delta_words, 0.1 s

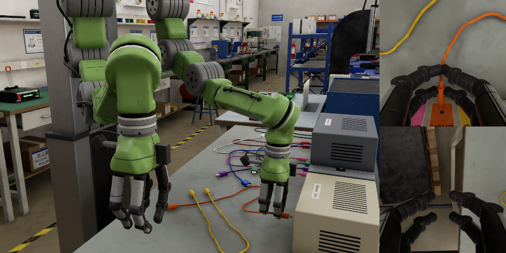R -83 296 535, 0 100 0, 41 0 91, 19, tips 19 -17 146, 18 17 147, -18 17 147, -18 -17 147. L 204 437 820, -3 100 1, 43 0 90, 0, tips 19 3 146, 18 -7 145, -18 -13 145, -18 8 144. Base. Camera 487, 0 25 97, 100 2 0

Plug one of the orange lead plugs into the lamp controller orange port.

R near 1 tipaway 0 close 1t500500500i500500500m500500500r500500500 L right 12 down 1 near 4 tipaway 0t500471479i500539471m500540473r500462473 B500500500
